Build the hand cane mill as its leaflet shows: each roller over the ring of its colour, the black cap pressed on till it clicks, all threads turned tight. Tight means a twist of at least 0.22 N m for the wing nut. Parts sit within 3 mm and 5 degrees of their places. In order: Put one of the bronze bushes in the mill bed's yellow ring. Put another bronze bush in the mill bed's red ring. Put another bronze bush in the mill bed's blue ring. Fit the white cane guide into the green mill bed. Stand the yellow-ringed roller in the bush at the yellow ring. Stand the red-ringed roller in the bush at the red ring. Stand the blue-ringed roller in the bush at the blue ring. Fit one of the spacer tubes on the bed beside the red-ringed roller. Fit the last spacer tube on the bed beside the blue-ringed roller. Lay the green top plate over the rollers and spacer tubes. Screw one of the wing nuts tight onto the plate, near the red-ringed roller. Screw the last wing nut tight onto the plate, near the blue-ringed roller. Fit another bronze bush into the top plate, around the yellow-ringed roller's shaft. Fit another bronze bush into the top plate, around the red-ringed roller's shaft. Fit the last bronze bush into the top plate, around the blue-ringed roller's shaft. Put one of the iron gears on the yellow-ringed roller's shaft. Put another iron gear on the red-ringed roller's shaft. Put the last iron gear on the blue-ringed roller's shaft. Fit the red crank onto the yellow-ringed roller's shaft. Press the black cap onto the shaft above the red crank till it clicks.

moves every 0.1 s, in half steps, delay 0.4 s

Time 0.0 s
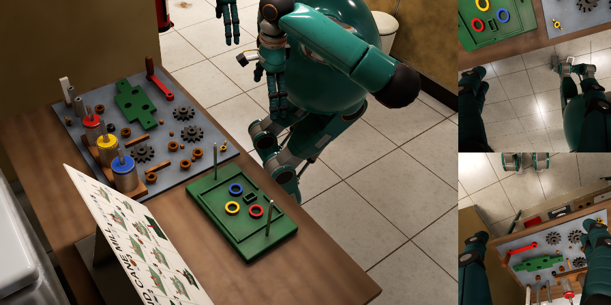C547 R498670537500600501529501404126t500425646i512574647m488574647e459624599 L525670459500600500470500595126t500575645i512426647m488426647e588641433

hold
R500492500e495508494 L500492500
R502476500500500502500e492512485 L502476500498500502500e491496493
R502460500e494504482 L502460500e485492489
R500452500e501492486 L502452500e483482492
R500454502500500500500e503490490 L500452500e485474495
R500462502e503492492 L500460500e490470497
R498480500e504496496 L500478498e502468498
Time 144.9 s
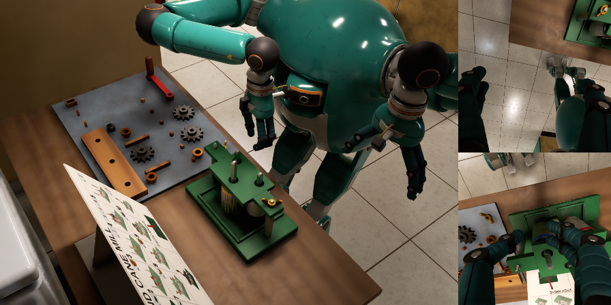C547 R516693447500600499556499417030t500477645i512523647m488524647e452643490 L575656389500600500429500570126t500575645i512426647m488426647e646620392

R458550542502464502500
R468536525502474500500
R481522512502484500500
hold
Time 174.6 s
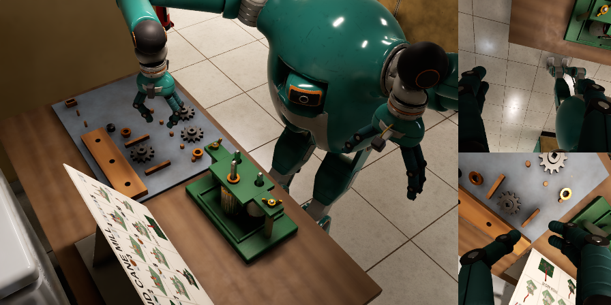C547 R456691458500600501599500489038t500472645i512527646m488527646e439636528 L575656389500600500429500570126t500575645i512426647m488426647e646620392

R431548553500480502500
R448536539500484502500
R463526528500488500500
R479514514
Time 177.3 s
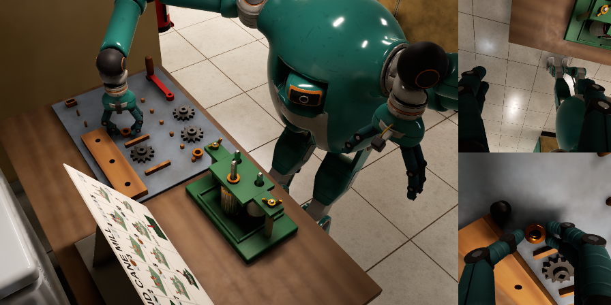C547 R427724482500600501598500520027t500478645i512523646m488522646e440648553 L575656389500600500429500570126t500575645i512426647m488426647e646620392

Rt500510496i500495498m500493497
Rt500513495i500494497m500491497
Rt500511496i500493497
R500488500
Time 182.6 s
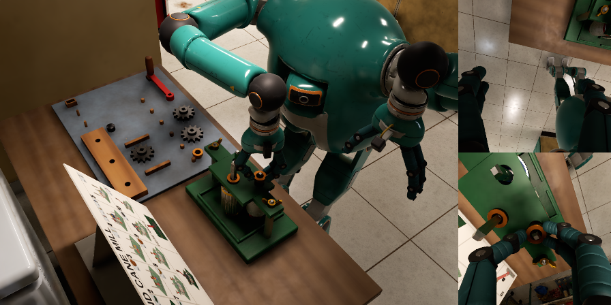C547 R520690412499600501598500520020t500481645i512519646m488518646e473636469 L575656389500600500429500570126t500575645i512426647m488426647e646620392

R500510500
hold
Rt500511496i500492497
Rt500513495i500491497m500491497
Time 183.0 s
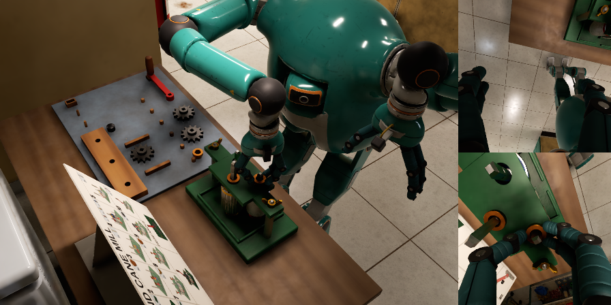C547 R520693412500600501598500520020t500481645i512519646m488518646e472638469 L575656389500600500429500570126t500575645i512426647m488426647e646620392

Rt500514495i500490497m500489497
Rt500511496i500492497m500491497
Rt500504499i500497499m500497499
R500500500t500499500i500501500m500501500
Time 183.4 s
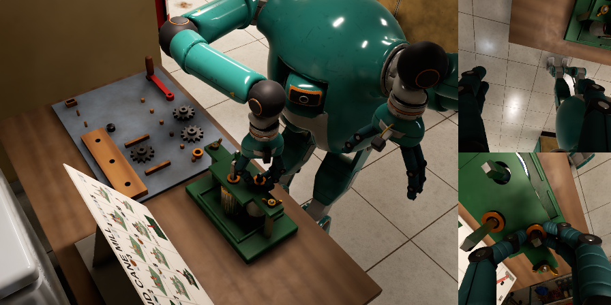C547 R520693412499600501598501520019t500482645i512519646m488518646e472638469 L575656389500600500429500570126t500575645i512426647m488426647e646620392

Rt500497500i500502500m500502500
R500494500t500496500i500503500m500503500
R500478500t500495500i500504500m500504500e504484500
R500458502t500493500i500506500m500507500e502472504
R499436506e505458506
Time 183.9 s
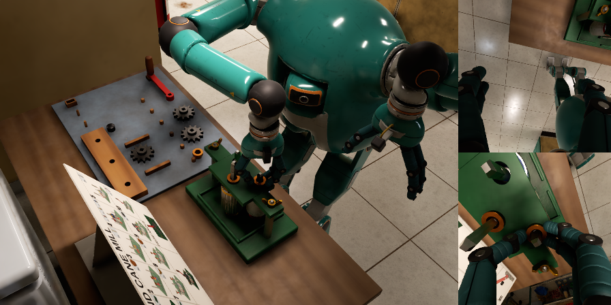C547 R520693412499600501598500520022t500480645i512520646m488520647e472638469 L575656389500600500429500570126t500575645i512426647m488426647e646620392

R498420516
R485428552500502500500
R473452589500506500500
R456482607500506500500
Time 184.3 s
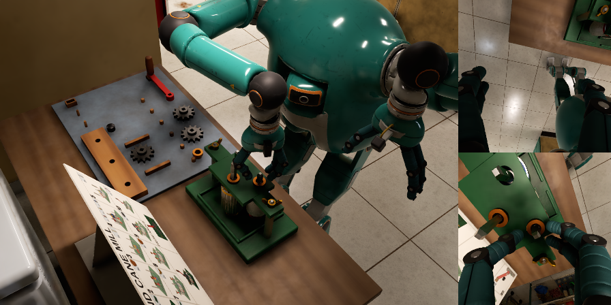C547 R520685412499600501598500520035t500473645i512525646m488526647e473632470 L575656389500600500429500570126t500575645i512426647m488426647e646620392

R444512610502506500500e422508582
R436540601502506500500e422522590
R432558589502506500500e431532591
R429572577502506500500e439540592
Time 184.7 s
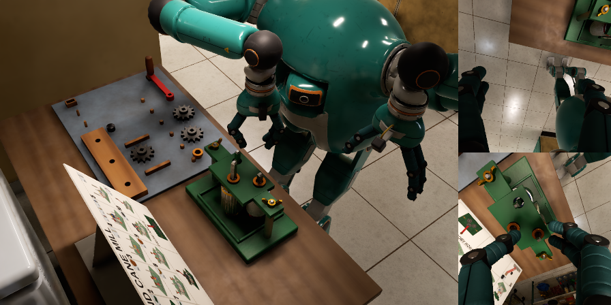C547 R514673429499600500599501517038t500472645i512527646m488527647e462627481 L575656389500600500429500570126t500575645i512426647m488426647e646620392

R428580567500506500500
R431586559500506500500
R436590548502506500500
R445584538502506500500
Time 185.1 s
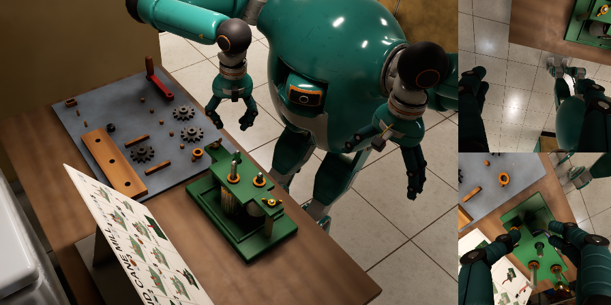C547 R502683447500600500599500513038t500472645i512527646m488527647e450631496 L575656389500600500429500570126t500575645i512426647m488426647e646620392

R455572529
R468556519500502502500
R479540512
R491522507500502500500
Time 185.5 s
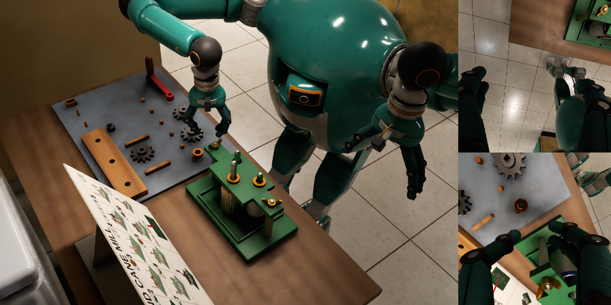C547 R486704460501600500600499508038t500472645i512527646m488527647e440644519 L575656389500600500429500570126t500575645i512426647m488426647e646620392

hold
hold
hold
R500512498
